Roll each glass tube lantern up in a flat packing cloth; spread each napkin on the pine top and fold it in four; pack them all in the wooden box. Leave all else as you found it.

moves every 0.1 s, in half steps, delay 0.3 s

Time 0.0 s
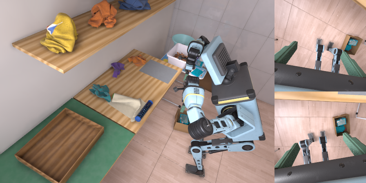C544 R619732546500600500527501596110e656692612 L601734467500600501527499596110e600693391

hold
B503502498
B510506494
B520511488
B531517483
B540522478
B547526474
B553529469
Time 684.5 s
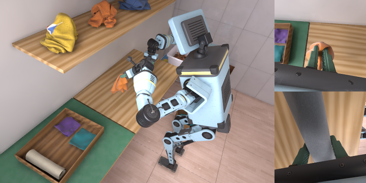C544 R549743583500600500590500456050e613693626 L494698490438569537561513579011e531680395

hold
hold
hold
hold
hold
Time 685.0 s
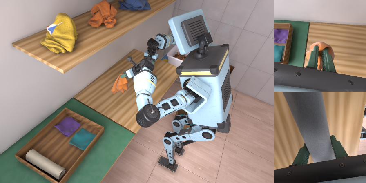C544 R549743583500600500590500456050e613693626 L494698490438569537561513579011e531680396

hold
B500501500
B501503500
B501505500
B501506500
B501506500
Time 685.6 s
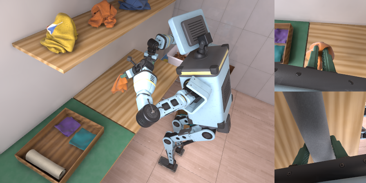C544 R549743583500600500590500456050e613693626 L494698490438569537561513579011e530680395

B501507500
B501509500
B502510500
B502510500
B502510500
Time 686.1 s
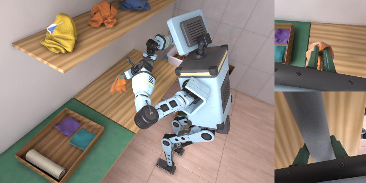C544 R546743581500600500590500456050e611693623 L492698488438569537561513579011e528680393

B502510500
B502510500
B501510500
B501509500
B502508500
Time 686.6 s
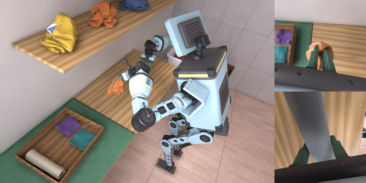C544 R543743576500600500590500456050e607693619 L488698483438569537561513579011e525680389

R500498500 B502507500
B501506500
B501505500
B500504500
hold
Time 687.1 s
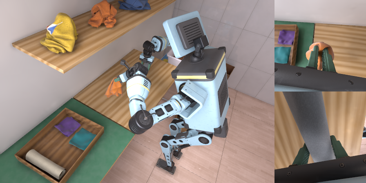C544 R539743573500600500590500456050e604693615 L485698480438569537561512579011e522680385

hold
B501501500
B501503500
B501504500
B501505500
